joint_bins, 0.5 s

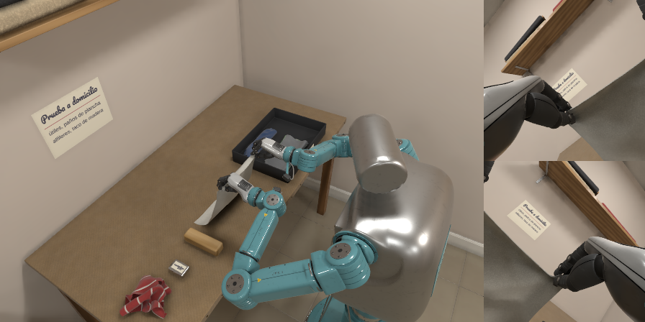R joints 64 31 -63 128 -16 -87 67, 572 -100 1071, 77 0 -64, 64 0 77, 0, tips 15 37 125, 22 49 125, 4 49 126. L joints 70 35 -69 128 -13 -88 73, 572 110 1071, 76 0 -65, -65 0 -76, 0, tips 16 -39 126, 22 -52 126, 4 -51 126. Torso joints 266. Base. Camera -10 786 2006, 43 -59 -68, -84 -55 -6

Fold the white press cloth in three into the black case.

154 119 147 125 159 116 109 0 128 128 128 128 128 128 128 128 128 156 122 144 124 163 119 113 0 128 128 128 128 128 128 128 128 128 128 128 128 128
